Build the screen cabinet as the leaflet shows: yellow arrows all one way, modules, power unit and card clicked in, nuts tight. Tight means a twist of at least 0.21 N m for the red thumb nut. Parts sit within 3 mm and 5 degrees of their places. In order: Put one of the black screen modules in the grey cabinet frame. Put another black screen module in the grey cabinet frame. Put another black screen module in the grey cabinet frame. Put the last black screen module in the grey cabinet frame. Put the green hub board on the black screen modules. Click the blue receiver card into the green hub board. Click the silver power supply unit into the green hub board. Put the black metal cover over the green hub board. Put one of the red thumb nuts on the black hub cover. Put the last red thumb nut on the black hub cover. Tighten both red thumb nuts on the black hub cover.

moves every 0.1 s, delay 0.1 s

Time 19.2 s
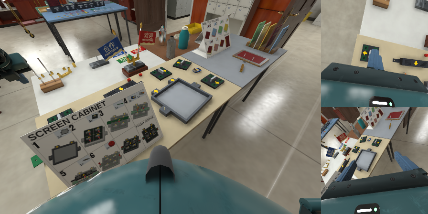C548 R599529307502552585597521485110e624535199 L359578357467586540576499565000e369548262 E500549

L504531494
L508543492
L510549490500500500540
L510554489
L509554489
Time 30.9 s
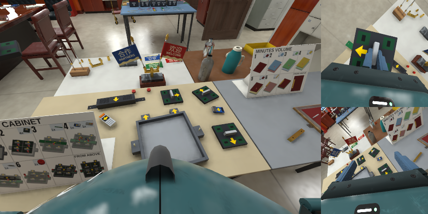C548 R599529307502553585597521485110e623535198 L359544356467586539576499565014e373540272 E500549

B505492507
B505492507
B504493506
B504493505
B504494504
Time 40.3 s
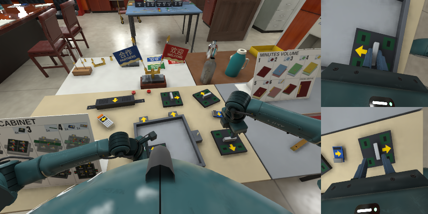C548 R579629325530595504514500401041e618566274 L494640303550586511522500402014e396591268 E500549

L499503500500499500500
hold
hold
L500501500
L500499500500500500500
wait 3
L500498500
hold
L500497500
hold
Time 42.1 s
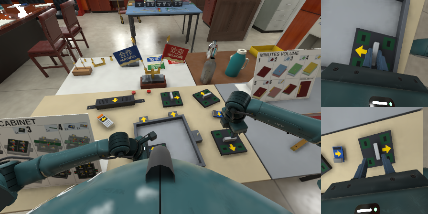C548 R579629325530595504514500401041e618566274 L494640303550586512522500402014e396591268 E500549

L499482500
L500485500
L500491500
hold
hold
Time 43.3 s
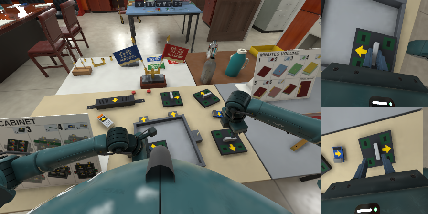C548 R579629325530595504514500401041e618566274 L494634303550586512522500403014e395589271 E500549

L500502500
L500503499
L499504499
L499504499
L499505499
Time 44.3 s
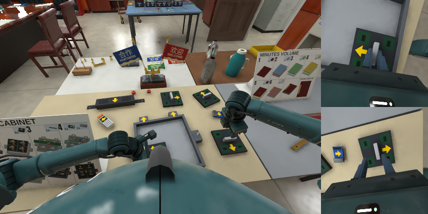C548 R579629325530595504514500401041e618566274 L494639303550586512523500403014e396590269 E500549

L500505500
L500504500
hold
hold
hold
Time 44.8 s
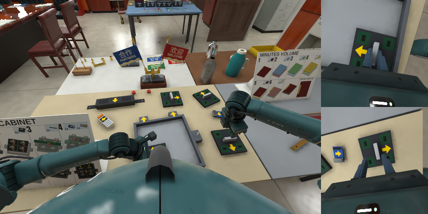C548 R579629325530595504514500401041e618566274 L494641303550586512523500403014e396590269 E500549

L500501500
L500499500
hold
hold
hold
L500498500
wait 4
R504511497500500500489 L500499500500500500520
R508522495 L500500500
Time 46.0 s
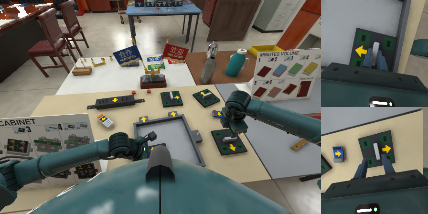C548 R579629325530595504514500401041e618566274 L494640302550586512523500403014e396590268 E500549

R510529495499500500500
R509530498
R507526500 L499502500
R506518500
R503509500
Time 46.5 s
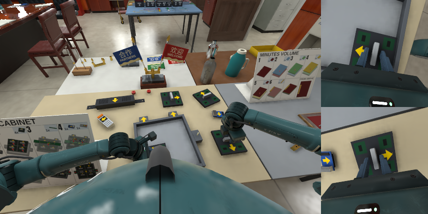C548 R583642324530595503514499401030e618569271 L494641303550586512523500403034e396590268 E500549

hold
L500500500
R500499500500500500470
hold
hold
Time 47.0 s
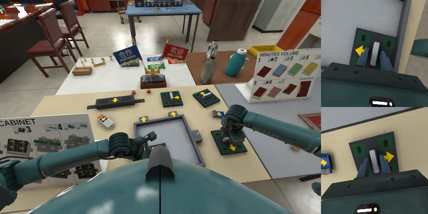C548 R584644324530595503514499401025e618570271 L494641303550586512523500403034e396590268 E500549

hold
hold
hold
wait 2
R500488500 L495485500
R499475499500498500500 L490468500
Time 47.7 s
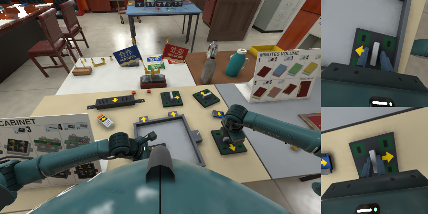C548 R584644324530595503514499401013e618570270 L494640303550586512523500403034e396590268 E500549

R493465499501491500500e507484501 L484455504502499503500
R486463498500482500500 L479448508503499506500
R480470498500473500500 L475445514504499508500
R476480497500466499500 L473446519505498509500
R475488497500463499500 L472446521505498510500
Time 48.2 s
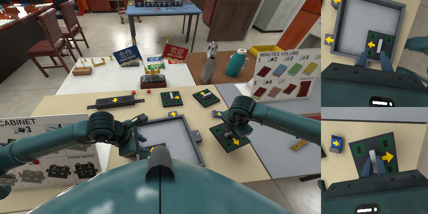C548 R578628323527595513544500410013e621563270 L483614307542589517524507403034e389580274 E500549

R474494497500462500500 L472446522506498511500
R474497497500462500500 L472446523506497511500
R475498496500462500500 L470447524506497511500
R476498497500462500500 L465452528507497512500
R476499496500463500500e501494501 L461459531507497512500
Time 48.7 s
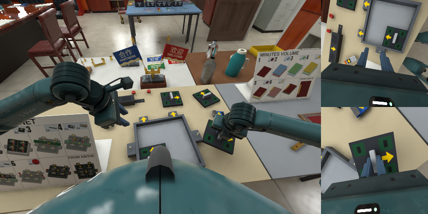C548 R564625321512595528592500461013e622562270 L467585318523593529525523406034e387564284 E500549

R476499496500463500500 L456470535507498512500
R476499495500462500500 L451481538506498511500
R476499495500462500500 L448491540506497510500
R476498495500462500500 L448497540506498510500
R476498494499462500500 L451499537506498509500
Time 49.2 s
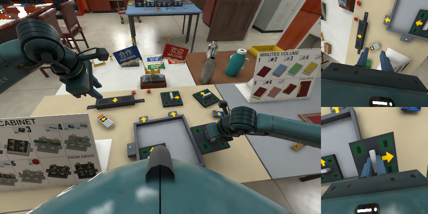C548 R551624319491595529595500530013e623560270 L442573338503591540523539411034e381553281 E500549

R476499494500462500500 L457499533505498507500
R476499493500462500500e495497511 L466498526504499505500
R476499493500462500500e493497514 L475497519502500504500
R475498492500462500500e490498517 L486497510
R474499492500462500500 L496499503501499501500
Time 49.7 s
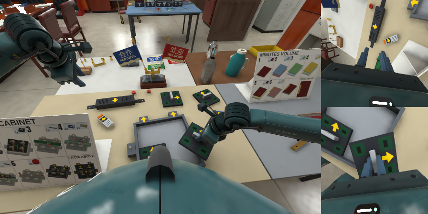C548 R538624315474595516553500585013e620559275 L423572352493589546520546414034e377550277 E500549

R473500491500462500500
R473502491500463500500
R476507492500466500500
R481512493500471500500
R490514496500483500500
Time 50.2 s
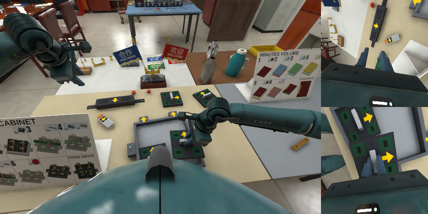C548 R524626310470595496489500599013e611561286 L422572352492588546521547414034e377550277 E500549

R497514499500494500500
R500511500
R500508500
R500505500
R500503500
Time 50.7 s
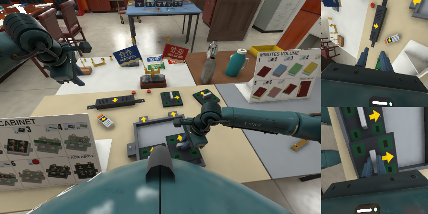C548 R522632310470595493479500598013e608564288 L423572352492588546521547414034e377550277 E500549

R500502500
hold
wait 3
R500500499
R500501497
R500501495
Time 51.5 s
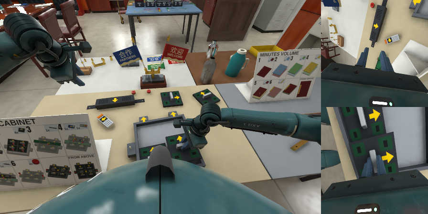C548 R522633309470595493479500598013e608564288 L423572352492588546521547414034e377550277 E500549

R500501494500499500500
R500502495
R500503497
R500504499
R500505500
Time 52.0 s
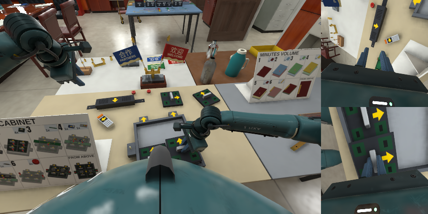C548 R522634307470595493478500598013e608565287 L423572352492588546521547414034e377550277 E500549

R500505501
R500503501
R500502500
R500502500
R500503500
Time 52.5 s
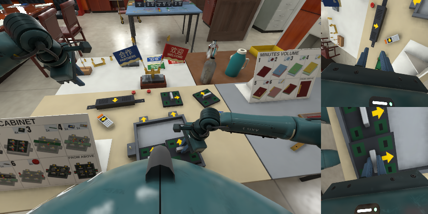C548 R522637307470595493478500598013e608566287 L423572352492588546521547414034e377550277 E500549

R501503499
R501504499
R501505499
R500505500
R500505500
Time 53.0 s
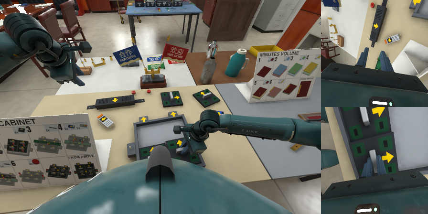C548 R523639307470595493478500597013e608567287 L423572352492588546521547414034e377550277 E500549

R500505500
R500506500
R500505500
R500505500
R500505500
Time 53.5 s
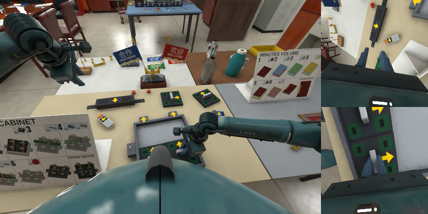C548 R523642307470595493478500598013e607568286 L423572352492588546521547414034e377550277 E500549

R500504500
hold
hold
R500501500 L500500501
R500499500
R500498500
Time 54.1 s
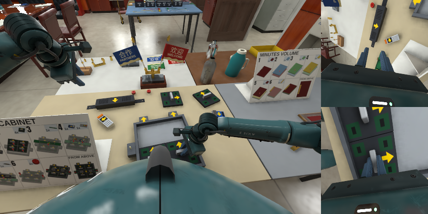C548 R523643307470595493478500597013e607569286 L423572352492588546521547414034e377550277 E500549

hold
hold
R500500500500500500520 L500484500
R501497500 L500468501
R504481500 L500464501
R506463501e510479502 L500470501
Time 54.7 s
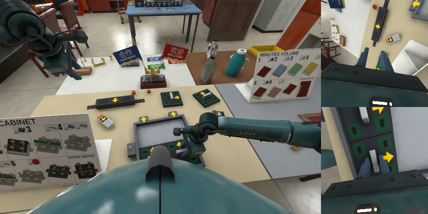C548 R523641307470595493478500597030e607569286 L423563352492588546521547414034e378548279 E500549

R507453501 L500482500
R507452501
R507454501 L500500500
R507459501
R504475500
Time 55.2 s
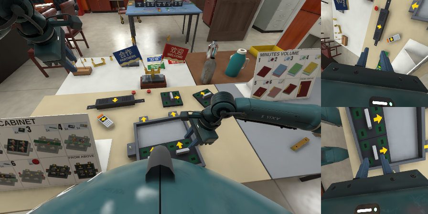C548 R527617308470595493478500598033e613557286 L423557352492588546521547414034e379545281 E500549

hold
R500500500
L500500500
hold
R500505500e500504501 L500505500e499503499
R500513500e500512501 L500513500e499511499
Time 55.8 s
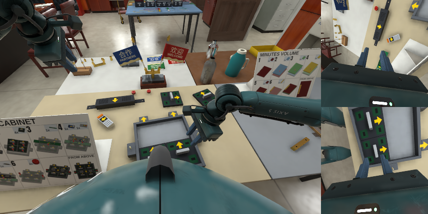C548 R527613308470595493478500598033e614554286 L423557352492588546521547414034e379545281 E500549

R500521500e500521500 L500521500e500520499
R500525500e500524500 L500525500e499523499
R500525500e499524500 L500525500e499524499
R500522500e500522500 L500522500e500523500
R500515500e500518500 L500516500e501518501
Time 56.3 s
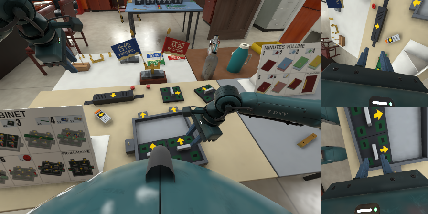C548 R527613308470595493478500598033e614553286 L423558352492588546521547414034e379543281 E500549

R500507500 Le501510501
hold
hold
hold
hold
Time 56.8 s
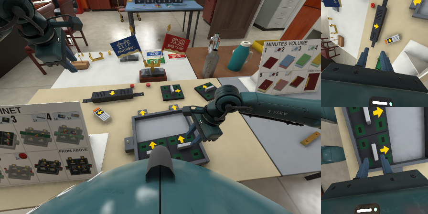C548 R527613308470595493478500598033e614554286 L423557352492588546521547414034e379545281 E500549

hold
B504495505
B510487512
B517479520
B521474524
B522473525
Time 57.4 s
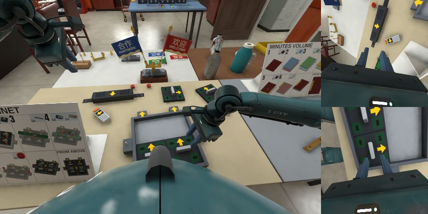C548 R527613308470595493478500598033e614555286 L423557352492588546521547414034e379545281 E500549

B519476522
B514483516
B507492508
hold
hold
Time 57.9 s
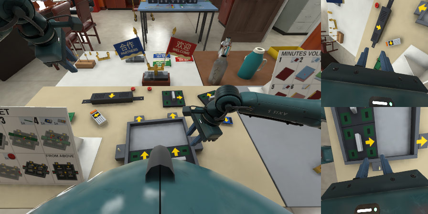C548 R527613308470595493478501598033e614554285 L422557352492588546521547414034e378545281 E500549

hold
hold
hold
hold
R498499515500508498500
R495498531500516497500
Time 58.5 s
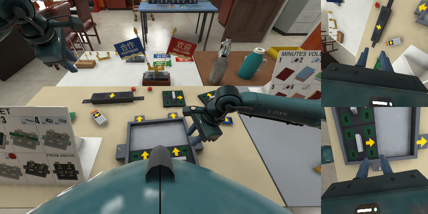C548 R527613308470595493478500598033e614554286 L423557352492588546521547414034e379545281 E500549

R493496543500524496500
R494496548500531495507
R494496548501534496500
R494496545502535497500
R494496543503535498500
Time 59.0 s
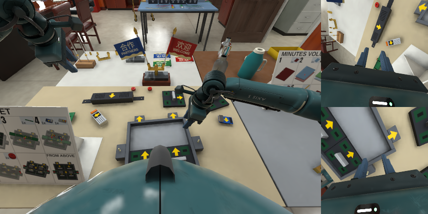C548 R524612329477597505524501597040e605555295 L423557352492588546521547414034e379545281 E500549

R494497542503535499500
R495497542504535500500
R495496543505535501500
R495496544506534503500
R494496545506533504500
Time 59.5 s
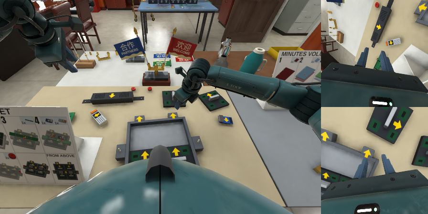C548 R521610353488597522578495562040e593555303 L423557352492588546521547414034e379545281 E500549

R494497546507532505500
R494498545507529505500
R495502537506523504500
R496506528504516503500
R498510517502508502500
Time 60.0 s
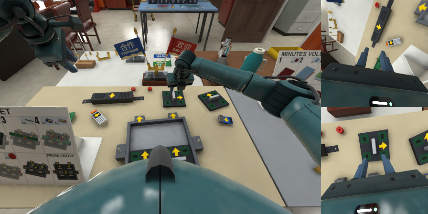C548 R518609376497593537599498511040e578556309 L423557352492588546521547414034e379545281 E500549

R500511509
R500510504
R499507503
R500504502
R501502501
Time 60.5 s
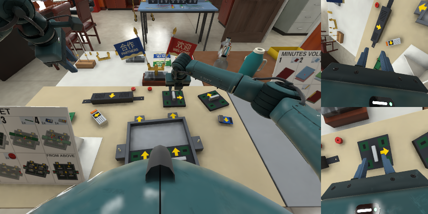C548 R517614381498592539600500504040e574558310 L423557352492588546521547414034e379545281 E500549

hold
R500501500
hold
hold
hold
R500511501501500500489
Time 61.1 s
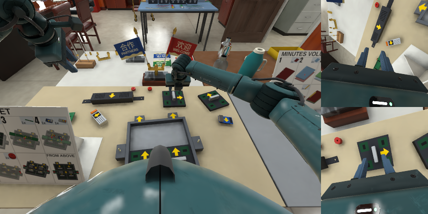C548 R518615382498592539600500504040e574559310 L423557352492588546521547414034e379545281 E500549

R500523503
R500530506
R499529509
R499524509
R500516507
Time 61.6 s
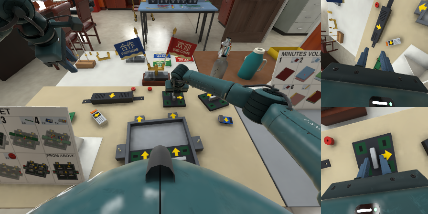C548 R517628384498592539600500505029e570563309 L423557352492588546521547414034e379545281 E500549

R500508503
hold
hold
R501500500500500499471
hold
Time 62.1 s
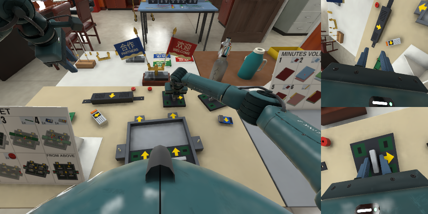C548 R517631386498592539600500505029e567565309 L423557352492588546521547414034e379545281 E500549

hold
hold
hold
hold
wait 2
R499487500
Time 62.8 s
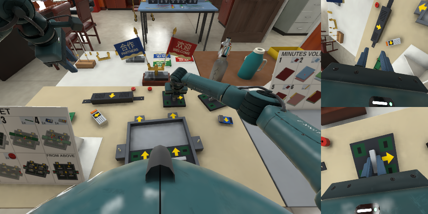C548 R518631386499592539600499505014e567565309 L423557352492588546521547414034e379545281 E500549

R498473498500498500500
R492459488500492501500
R485456475500484500500
R475467462500474500500
R468483452500466500500e521493496
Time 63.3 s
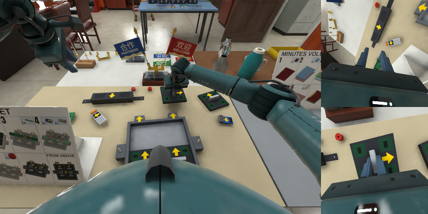C548 R514616380494592539599499517014e574559309 L423557352492588546521547414034e379545281 E500549

R467494449499462500500
R469497450499460500500
R469499451499460500500
R470499451500460500500
R470499449500460501500
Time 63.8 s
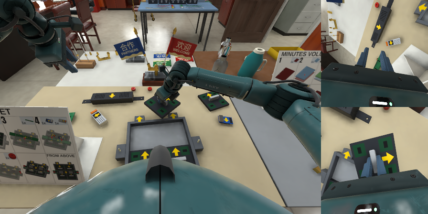C548 R498611354471592526566499575014e581558307 L423557352492588546521547414034e379545281 E500549

R470499448499461501500
R470500449499463500500
R473502452499468500500
R479508462500476500500
R487513475500484500500
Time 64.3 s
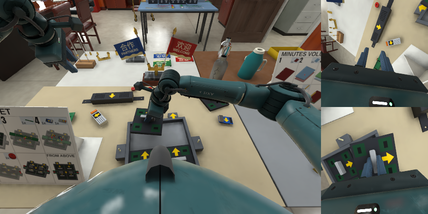C548 R483611328461592501504500600014e577559308 L423558352492588546521547414034e379545281 E500549

R494515488500492500500
R498514497499497500500
R500511500
R500508501
R500506501
